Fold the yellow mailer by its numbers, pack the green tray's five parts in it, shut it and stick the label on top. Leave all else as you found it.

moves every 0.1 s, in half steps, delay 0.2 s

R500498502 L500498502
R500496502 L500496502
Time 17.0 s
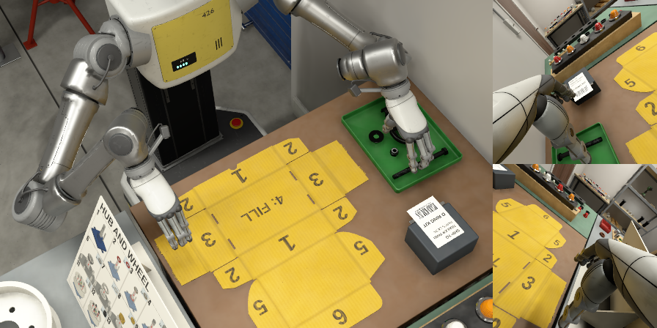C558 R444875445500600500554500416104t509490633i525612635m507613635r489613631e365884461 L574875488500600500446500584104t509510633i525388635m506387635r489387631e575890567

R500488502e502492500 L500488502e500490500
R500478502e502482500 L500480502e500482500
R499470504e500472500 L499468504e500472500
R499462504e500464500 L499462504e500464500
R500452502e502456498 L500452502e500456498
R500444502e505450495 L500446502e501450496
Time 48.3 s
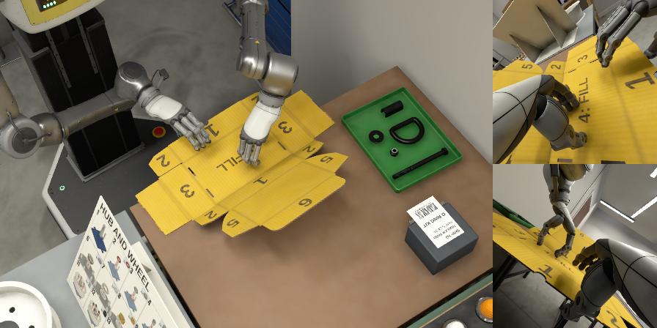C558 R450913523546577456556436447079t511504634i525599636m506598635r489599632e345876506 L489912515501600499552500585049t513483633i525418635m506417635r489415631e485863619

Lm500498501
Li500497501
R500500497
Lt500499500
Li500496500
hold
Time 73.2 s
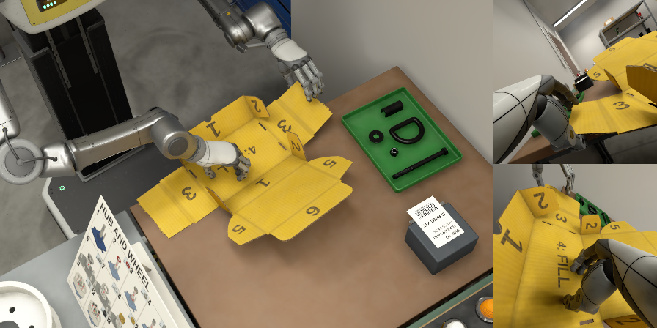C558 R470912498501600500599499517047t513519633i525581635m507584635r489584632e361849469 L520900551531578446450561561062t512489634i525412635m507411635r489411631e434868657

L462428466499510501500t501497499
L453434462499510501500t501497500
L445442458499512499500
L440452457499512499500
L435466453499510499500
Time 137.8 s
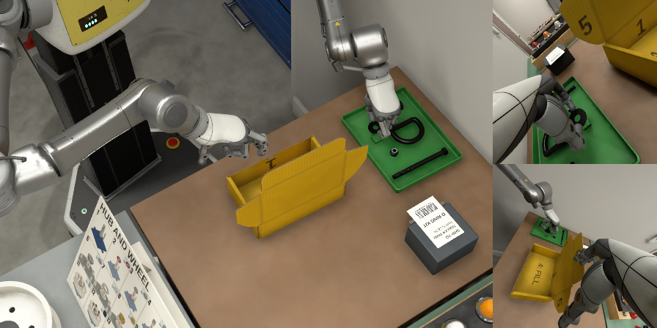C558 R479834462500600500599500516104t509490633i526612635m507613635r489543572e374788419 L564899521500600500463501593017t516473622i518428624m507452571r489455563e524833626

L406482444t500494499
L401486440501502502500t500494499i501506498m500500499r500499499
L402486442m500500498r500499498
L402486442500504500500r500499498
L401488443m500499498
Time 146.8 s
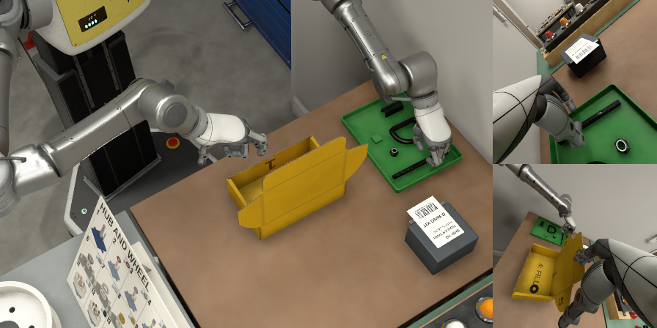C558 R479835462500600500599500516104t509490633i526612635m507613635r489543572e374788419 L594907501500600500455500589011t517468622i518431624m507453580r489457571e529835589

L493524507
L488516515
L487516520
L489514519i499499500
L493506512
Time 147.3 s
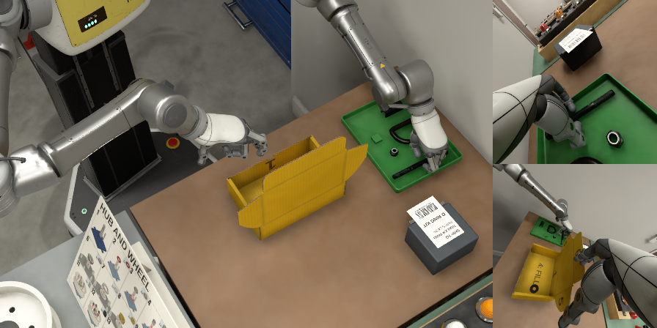C558 R479835462500600500599500516104t509490633i526612635m507613635r489543572e374788419 L593914503500600500455500589011t517468622i518430624m507453580r489457571e527838589

hold
L496502505
Lt500499500
Lt500496501i500504501
Li500499501
Lt501495500
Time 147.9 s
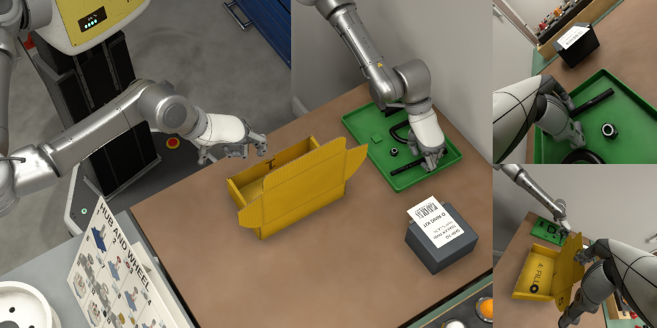C558 R479835461500600500599500516104t509490633i526612635m507613635r489543572e374788419 L593915504500600500455500589011t517468622i518429623m507453580r489457571e527838590

Lt501495500
Lt501495500
Lt501495500
Lt501495500
Lt501495500
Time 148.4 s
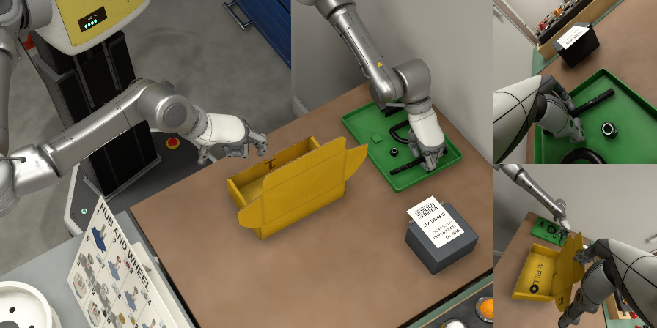C558 R479835462500600500599500516104t509490633i526612635m507613635r489543572e374788419 L593915504500600500455500589003t518461622i518429623m507453580r489457571e527838591

Lt500498500
Lt500497498i500504499m500500499r500500499
Lt501494497i501508498m500500496r500500497
Lt501491496i502510497r500500497
Lt500491496i501509497m500500496r500500497
Lt501491497m500500497r500500497
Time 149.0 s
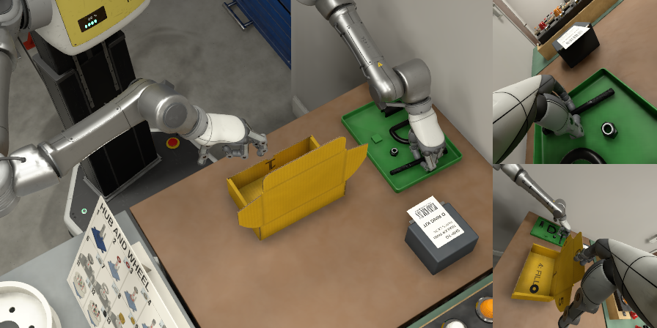C558 R479835461500600500599500516104t509490633i526612635m507613635r489543572e374788419 L593915504500600500455500589000t519456621i518431622m507453578r489457569e526838590

Lt501491497m500500497r500500497
Lt500491497m500500497r500500497
L496498501t500491497m500500497r500499497
L496482501t500491497m500500497r500499497
L497462502t500491496m500500497r500499497
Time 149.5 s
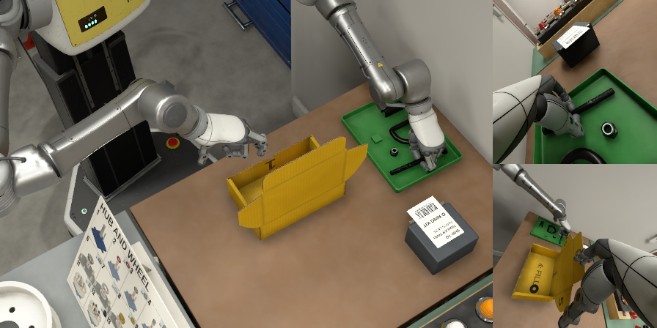C558 R479835462500600500599500516104t509490633i526612635m507613635r489543572e374788419 L593915504500600500455500589000t519455622i518432622m507453573r489456565e527838590

L495434503t500492496m500499497
L487416509t500492496r500499498
L463418524503496501500t500492497m500499498e514472558
L442432543504492502500t500492497r500498499
L426446551505492504500t500492497
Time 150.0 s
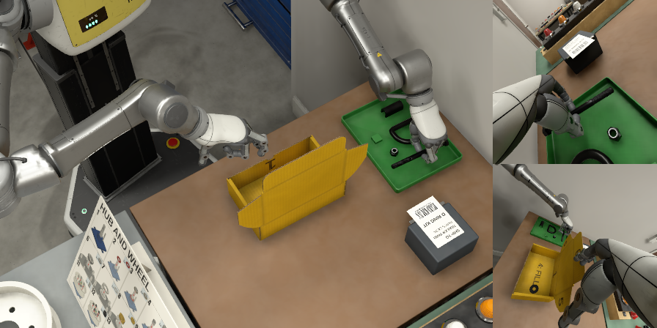C558 R479835462500600500599500516104t509490633i526612635m507613635r489543572e374788419 L591902505500600500455500589000t519455622i518431623m507452568r489455561e529834601

L417454552506490506500t500492496
L410462538509490506500t500492496
L407470518509490506500t500492497
L401480495507492507500t500492497
L399488478506492506500t500492497i502509497
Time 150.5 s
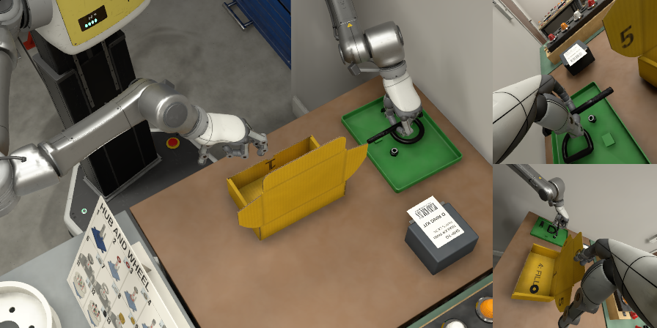C558 R479835462500600500599500516104t509490633i526612635m507613635r489543572e374788419 L571890516497600506447494585000t519455622i518431623m507452567r489453560e527832618

L397496463506490506500t500492496
L393500453507490507500t500491496i502510496
L395498449507490507500t500491496
L393500450508490504500t500491496
L396498451508490504500t500491496
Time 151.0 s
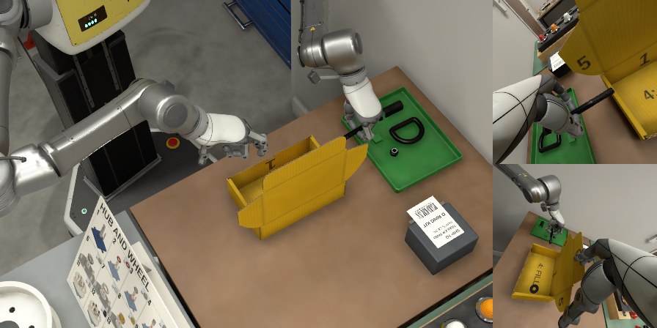C558 R479835462500600500599500516104t509490633i526612635m507613635r489543572e374788419 L546888508491599510441487579000t519455622i519431623m507452567r489453560e523841610

L393498450506492506500t500491496e481532427
L394498452506492506500t500491497e478530423
L396500451506490506500t500491497e471530419
L396500451506490506500t500491496e464530416
L404498455505492504500t500491496
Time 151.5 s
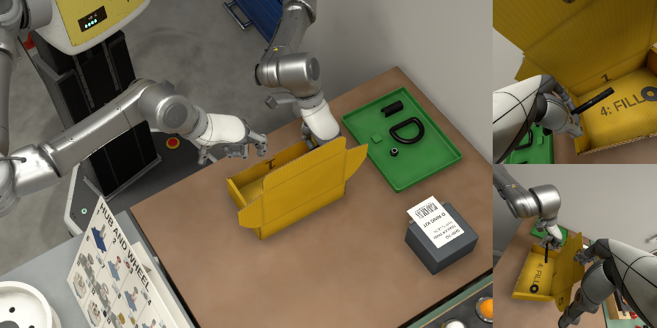C558 R479835462500600500599500516104t509490633i526612635m507613635r489543572e374788419 L520889495486598515435480573000t519455622i519431623m507452567r489453560e518850592

L436498472504496502500t500491496
L475498490t500491496
L498498501t500491496i501511496
Lt500491497
Lt500491497
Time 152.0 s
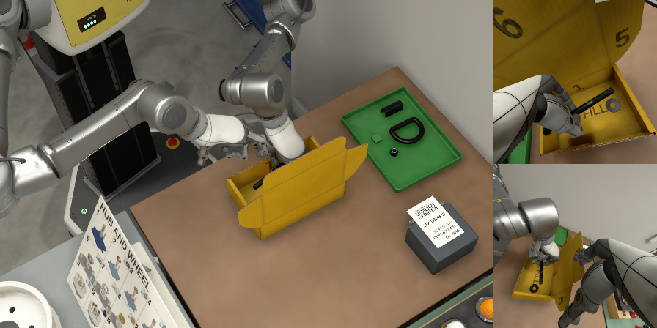C558 R479835461500600500599500516104t509490633i526612635m507613635r489543572e374788419 L504889487483597517432476569000t519455622i518431623m507452567r489453560e513853582

Lt500491496
L499498503t500491496
L501498504t500490496
Lt500491496
Lt500491496
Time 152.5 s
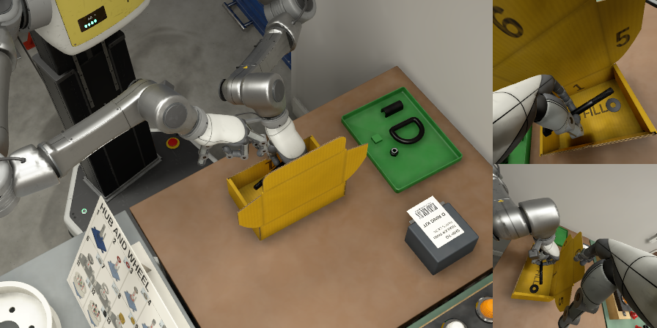C558 R479835461500600500599500516104t509490633i526612635m507613635r489543572e374788419 L504889487483597517432476569000t519455622i518432623m507452567r489453560e513853582

Lt500491496
Lt500491496
L497514502t500491496
L498548504t500491496
L498572504t500491496
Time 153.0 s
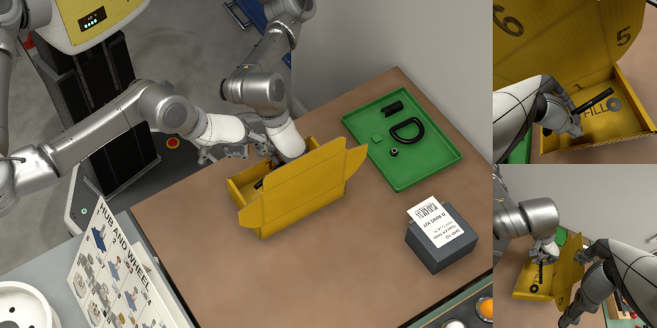C558 R479835461500600500599500516104t509490633i526612635m507613635r489543572e374788419 L504889488483597517432476569000t519455622i518432623m507452567r489453560e512854582

L498578504t500491496
L498570504t500491496
L497560502t500491496e487512506
L497546502t500491496
L499532503t500491496
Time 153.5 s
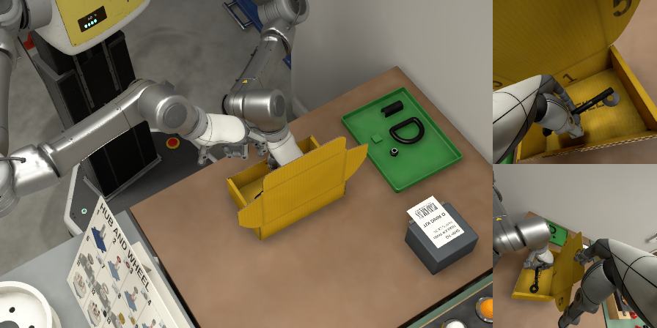C558 R479835461500600500599500516104t509490633i526612635m507613635r489543572e374788419 L504907488483597518432475569000t519455622i518432623m507452567r489453560e508859585

L499518503t500495498i501505498
Lt500500501i500501500
Lt500501500i500499500
hold
L498498501t500501499i500499499
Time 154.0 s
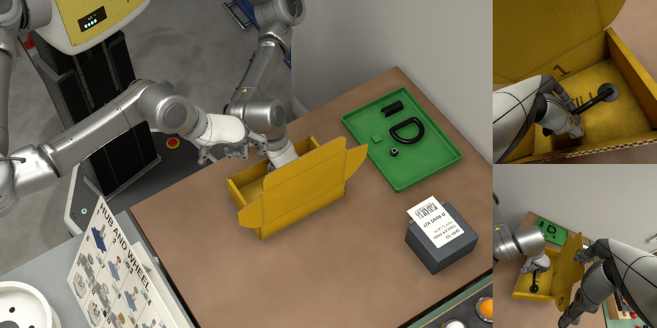C558 R479835461500600500599500516104t509490633i526612635m507613635r489543572e374788419 L504913488483597518432476569000t518456623i518431624m507452567r489453560e506860586

Li500499500
Lt499505500i499495500m500500501
Lt498511500i499493500m500501506r500502505
Lt498512500i499495500m500502508
Li500499500m500502508r500501506
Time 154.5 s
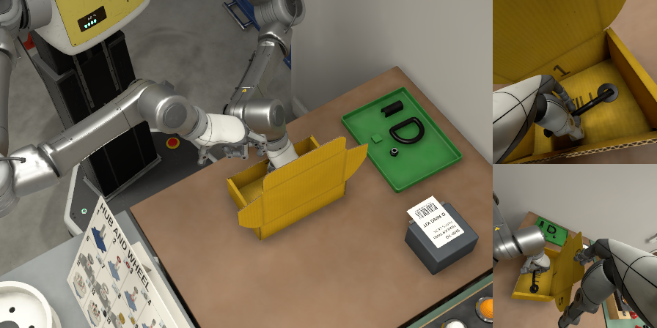C558 R479835461500600500599500516104t509490633i526612635m507613635r489543572e374788419 L504913488483597517432476569007t518462622i517426623m507452569r489454561e506860586

Lm500500506r500501506
Lm500499505r500501506
Li501504500r500501504
Lt500498499i500503499m500500501
Lt500495499i500505499m500500497r500500497
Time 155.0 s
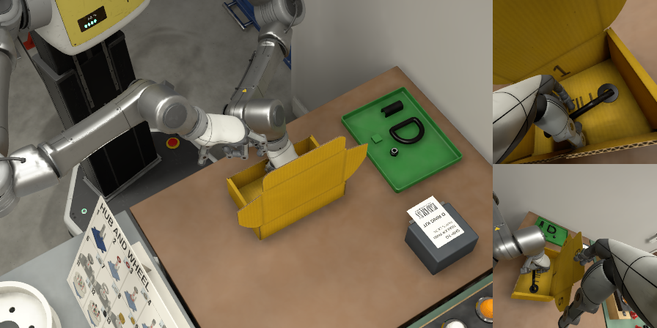C558 R479835461500600500599500516104t509490633i526612635m507613635r489543572e374788419 L504913488483597517432476569014t516469622i518426623m507453580r489456571e506860586

Lt500501500i500501500m500500501r500501500
Li500500501m500500501r500500501
Lr500500502
hold
hold
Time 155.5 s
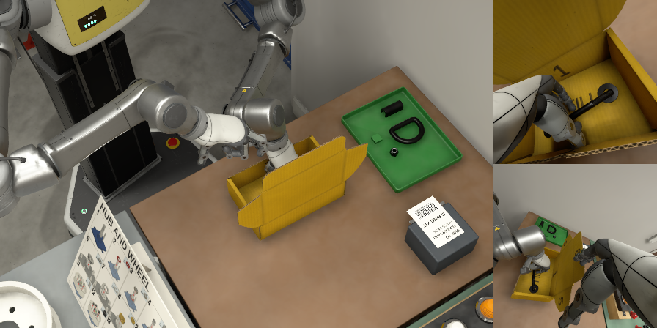C558 R479835461500600500599500516104t509490633i526612635m507613635r489543572e374788419 L504913488483597517432476569012t516469622i518428624m507453580r489456571e506860586

L498464501t500503501i500499500
L498432501t499504501
L500414500
L501416502t500502500
L502416499e526474478
L501422497t500499500e525472476
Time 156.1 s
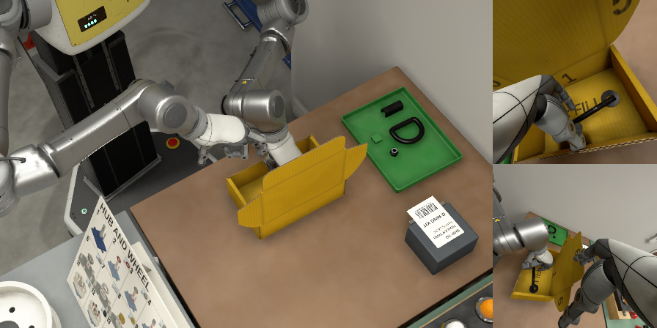C558 R479835461500600500599500516104t509490633i526612635m507613635r489543572e374788419 L504901488483597517432476569016t516473623i518427624m507453580r489456571e510857585

L500450500t500499500
hold
L499496503
L498498501
hold
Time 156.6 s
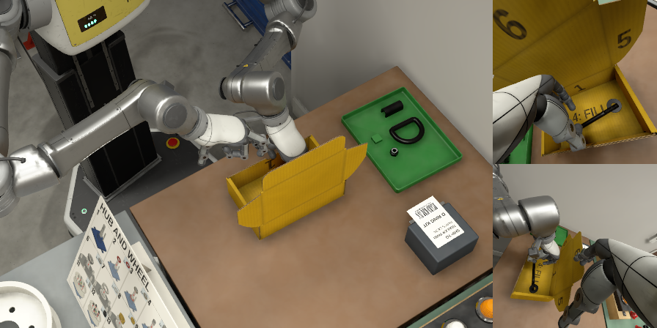C558 R479835461500600500599500516104t509490633i526612635m507613635r489543572e374788419 L504888488483597517432476569016t516472623i518427624m507453580r489456571e513853582

hold
Lt500500501i500498502m500500501
Lt498506506i500490508m499499512
Lt496520511i502475512m498485537
Lt494532509i503467508m499461549
Lt495529504i507474502m501439539
Li506488500m502456519
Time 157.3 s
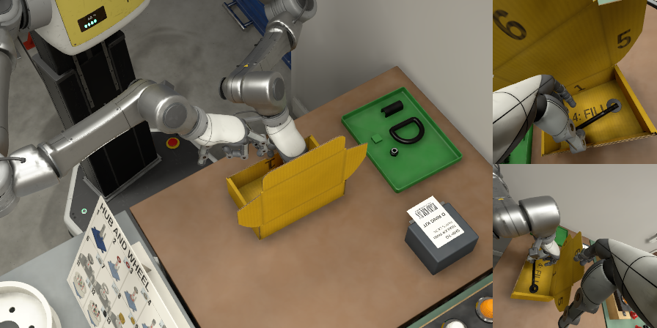C558 R479835461500600500599500516104t509490633i526612635m507613635r489543572e374788419 L504888488483597517432476569055t512491634i519401636m505439618r489456571e513853582

Li504496499m501473502
Lt500503499m500489499
hold
L522498512499500498500t501496500i501500499m500505500
L561498532495504496500t501493501i501500499m500505500
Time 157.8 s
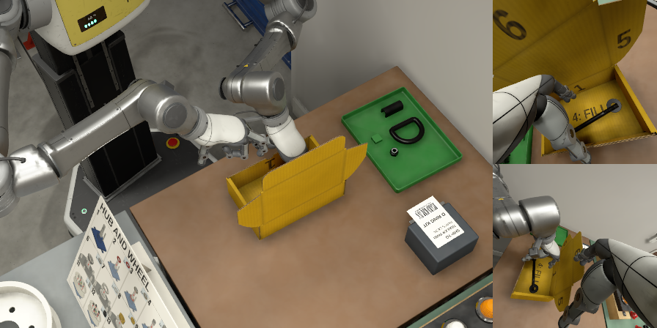C558 R479835461500600500599500516104t509490633i526612635m507613635r489543572e374788419 L504888488483597517432476569103t509509633i525392636m507388635r489456571e513853582

L593498547494506494500i501499499m500505500
L604498553494508494500i500497498m500503500
L606498552492506496500i500496498m500503500
L603498552492506496500i500496498
L603498552493506493500t500497500i500493498m500501500e528460568
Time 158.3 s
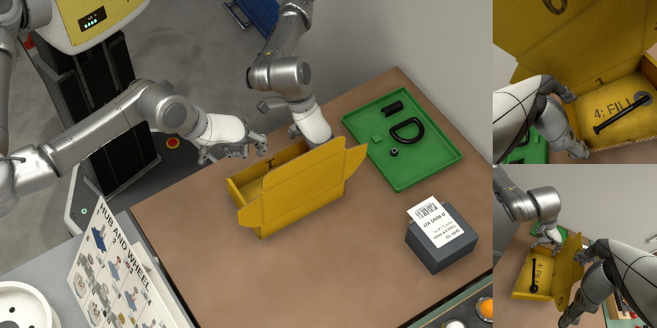C558 R479835462500600500599500516104t509490633i526612635m507613635r489543572e374788419 L526888498487598514435481573090t510502634i525397637m507395635r489456571e520847598

L602498550493508493500t500492501i500495499m500504500r500500498
L603498552494508494500t500501500i501494498m501500500r499500500
L603500552492506496500t500503499i501498498m500499500r500500501
L603504547491506494500i500501499r500500501
L599514545493506493500i500504500
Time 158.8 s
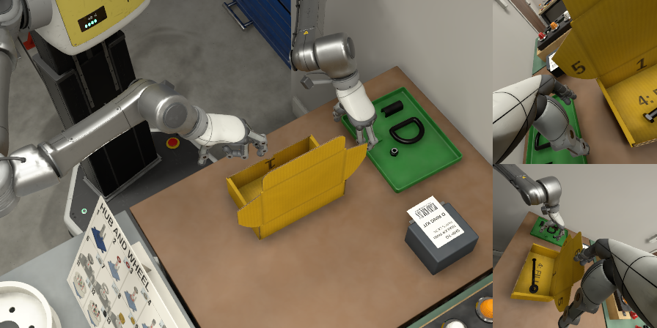C558 R479835462500600500599500516104t509490633i526612635m507613635r489543572e374788419 L553888511493599509439489578090t510500634i526392636m507397635r489456571e525837615

L598522541493506493500
L599532538494506494500
L600540535492508496500
L598544533491508494500
L575534527
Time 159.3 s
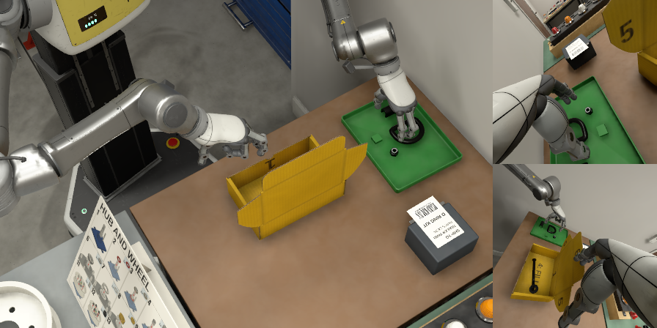C558 R479835462500600500599500516104t509490633i526612635m507613635r489543572e374788419 L579895522497600503444496583090t510502633i526396636m507396635r489456571e526833620

L535516513497502495500
L507502503
L494498499
hold
hold
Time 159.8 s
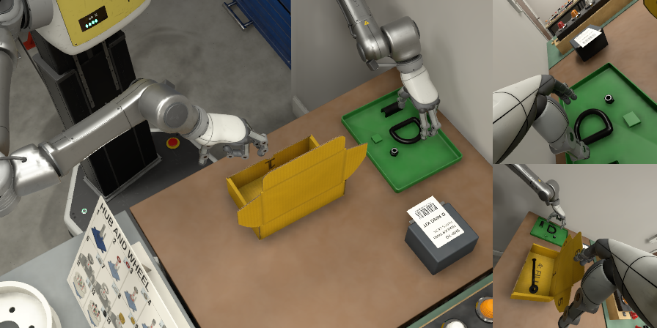C558 R479835462500600500599500516104t509490633i526612635m507613635r489543572e374788419 L589900526500600500446500584090t510502633i526396636m507396635r489456571e527832619

hold
L494498499
hold
L494496499
hold
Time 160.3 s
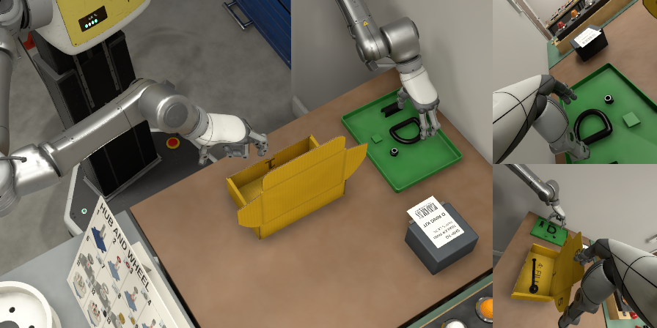C558 R479835462500600500599500516104t509490633i526612635m507613635r489543572e374788419 L589900525500600500446500584090t510502633i526396636m507396635r489456571e527833619

hold
L496518501500510500500
L497538502500518500500
L497544502500514500500
L497536499
L496532498
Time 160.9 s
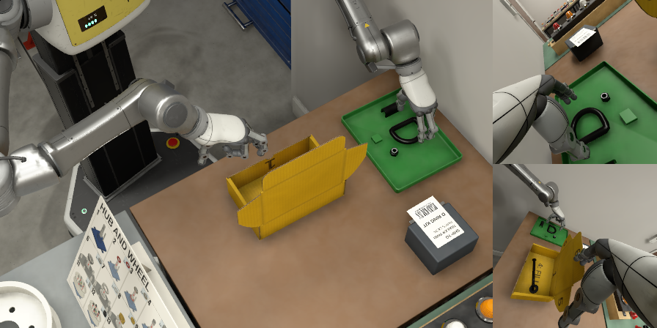C558 R479835462500600500599500516104t509490633i526612635m507613635r489543572e374788419 L589905525500600500452500588090t510502633i526396636m507396635r489456571e527833617

L496528501
L498516501
L497506502
hold
Lt501496501m500503501
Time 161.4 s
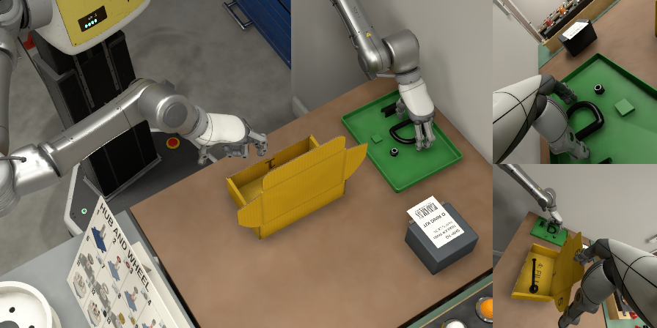C558 R479834462500600500599500516104t509490633i526612635m507613635r489543572e374788419 L589912525501600499453501588090t510502633i526396636m507396635r489456571e526836615

Lt501493501i500504500m500507501
Lt502490501i500507500m500510501
Lt502488500i500510499m500513500
Lt502489500i500510500m500512500
Lt502489500i500510500m500506500
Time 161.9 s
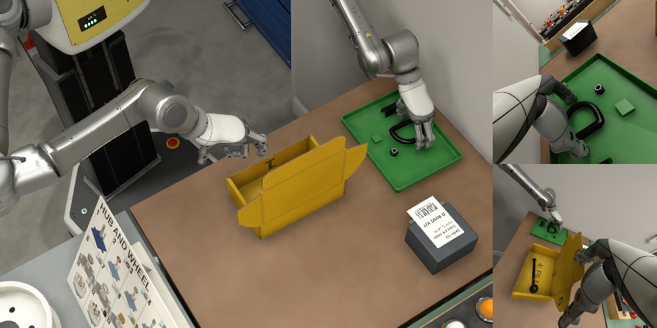C558 R479835462500600500599500516104t509490633i526612635m507613635r489543572e374788419 L589912525501600499453501588080t511497634i526401636m507401635r489456571e526836615

Lt501489500i500505500m500505500r500500499
Lt501479499i499510500m500510499r500500497
Lt502470496i499513499m500514498r500500497
Lt502471496i499513499r500500497
Lt502469495i499515498m499516497r500500497
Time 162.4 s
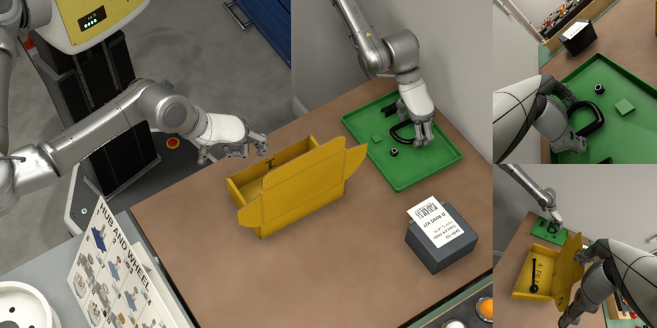C558 R479835462500600500599500516104t509490633i526612635m507613635r489543572e374788419 L589911525500600500453500588065t512490634i526409635m507409635r489456569e526836615

Lt502470495i499516498r500500497
Lt502470495r500500497
L497504502t502470495m500516497r500499497
L497490502t502470495i499515499r500499497
L496472501t502471496i499514499m500515498r500499497
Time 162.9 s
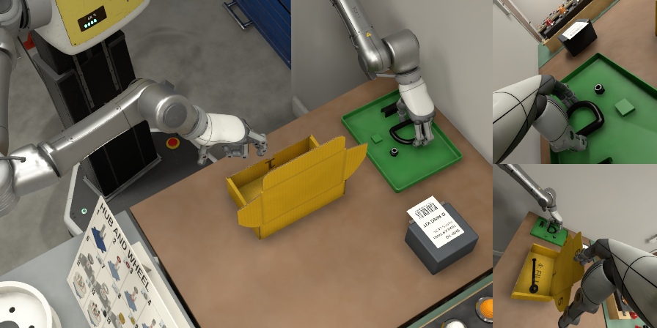C558 R479835462500600500599500516104t509490633i526612635m507613635r489543572e374788419 L589912525500600500453500588063t512489634i526410635m506410635r489456565e526836615

L494442499t501475497i498512499m500513498
L489420498500502500500t501476497i498511499m500512498r500499498
L470422494500512500500t501477497
L451438487500524500500t501477497r500498499e517460515
L436454482500532500500t501476497
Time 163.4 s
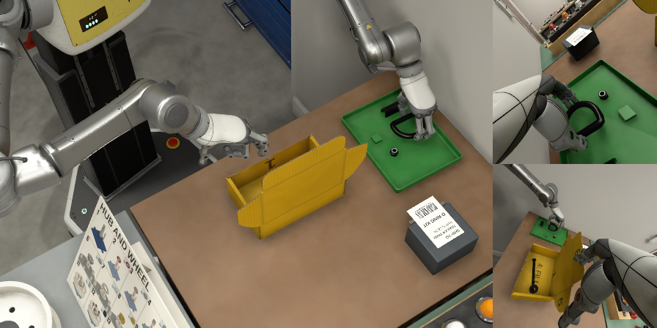C558 R479835462500600500599500516104t509490633i526612635m507613635r489543572e374788419 L588901525500600500454500589063t512489634i526410635m507410635r489455561e528830620

L428464478500536500500t501475497i499512499m500513498
L421470475501538502500t501474496
L421472475501538502500t501474496
L421476471499538503500t501474496
L420482466498540501500t501474496
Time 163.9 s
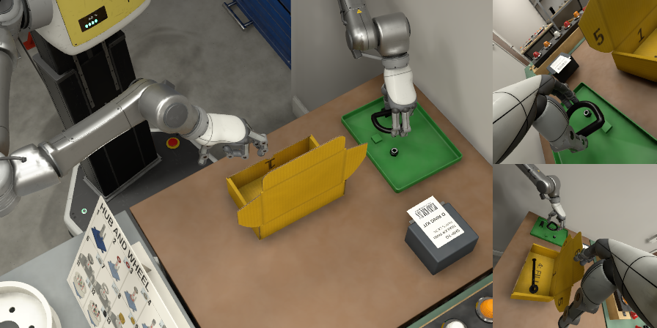C558 R479835462500600500599500516104t509490633i526612635m507613635r489543572e374788419 L571891519501600500482500598063t512489634i526410635m507410635r489453560e531823622

L424488461500538500500t501474496
L425492458501538502500t501474496
L425494456501538502500t501474496
L427496455500538500500t501475496
L424498454498538501500t501475496
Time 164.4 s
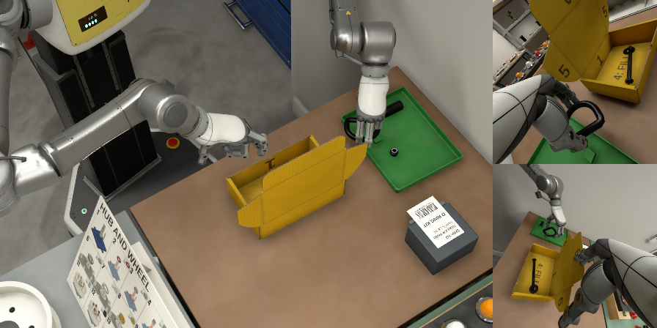C558 R479835462500600500599500516104t509490633i526612635m507613635r489543572e374788419 L553888510500600500515500599063t512489634i526410635m507410635r489453560e533823616

L425496456500538500500t501475496
L425496456501538502500t501475497
L427496455501538502500t501476497
L429498453500536500500t501476497i498511499
L427498455500536500500t501477497
